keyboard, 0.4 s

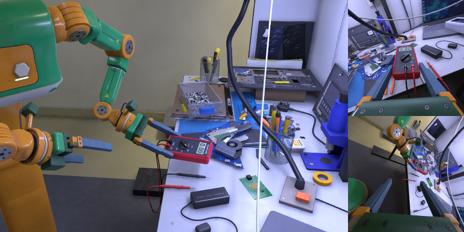R -191 430 606, 49 57 66, 84 -51 -19, 80. L -5 528 786, 90 39 -20, -29 19 -94, 72. Camera 614, 0 48 88, 100 0 0

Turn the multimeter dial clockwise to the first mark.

L> d23 f40 w8 k9 q5 j4 x10
